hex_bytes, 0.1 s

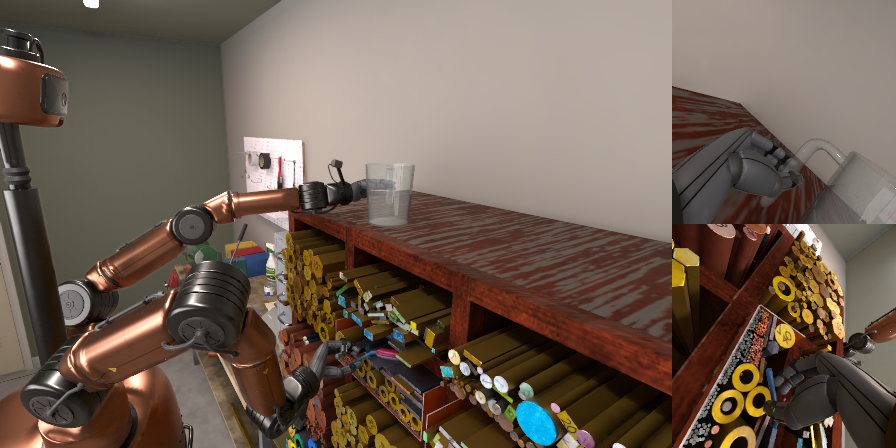R 42 490 730, 98 7 21, -16 -42 89, 18, tips 13 24 104, 20 54 105, 5 55 105, -8 34 55. L 148 153 1017, 96 -4 -27, -27 1 -96, 4, tips 13 -29 105, 18 -46 105, 3 -45 105, -11 -45 103. Camera 874, 0 25 97, 100 0 0

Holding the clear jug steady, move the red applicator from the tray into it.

8138007F77A4895846C59800800800800800800800800800800800800800800800800800800FFF800800800800800800800800800800800800
